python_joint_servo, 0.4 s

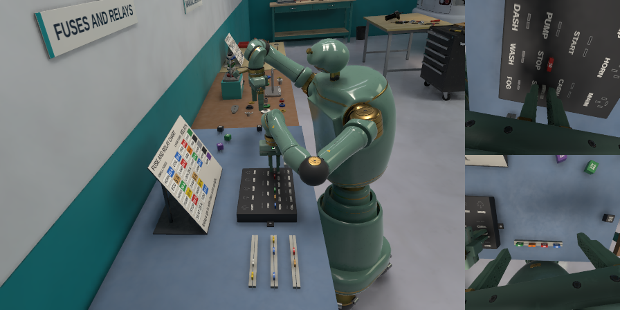R joints 142 30 -95 106 -93 116 -142, 421 -100 257, 0 0 -100, 0 -100 0, 110. L joints 91 37 -73 125 133 -129 27, 416 128 56, -1 -1 -100, 96 -27 0, 15. Torso joints 214. Base. Camera 724 1247 765, -11 -87 -48, -98 17 -8
right.servo_j([2.478, 0.524, -1.652, 1.858, -1.625, 2.031, -2.483])
right.gripper.move(0.110)
left.servo_j([1.590, 0.646, -1.277, 2.178, 2.326, -2.249, 0.466])
left.gripper.move(0.015)
torso.move(0.214)
base.move(0.000, 0.000, 0.000)

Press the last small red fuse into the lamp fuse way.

right.servo_j([2.478, 0.522, -1.652, 1.858, -1.625, 2.031, -2.482])
left.servo_j([1.661, 0.675, -1.272, 2.178, 2.404, -2.255, 0.457])
